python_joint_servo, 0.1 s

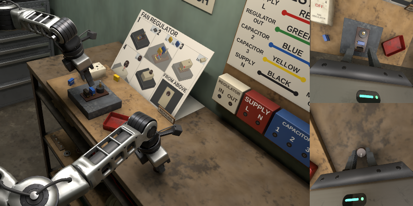R joints 68 46 -59 71 -116 77 17, 612 -346 28, 38 1 -93, 4 -100 0, 27. L joints 93 13 -80 83 -109 96 76, 526 16 133, 35 5 -94, 14 -99 0, 40. Torso joints 355. Camera 236 -784 707, 47 63 -61, 85 -51 13
right.servo_j([1.185, 0.803, -1.031, 1.234, -2.023, 1.343, 0.298])
right.gripper.move(0.027)
left.servo_j([1.616, 0.218, -1.401, 1.457, -1.901, 1.679, 1.332])
left.gripper.move(0.040)
torso.move(0.355)

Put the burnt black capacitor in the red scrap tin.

right.gripper.move(0.017)
left.servo_j([1.585, 0.226, -1.418, 1.489, -1.916, 1.665, 1.358])
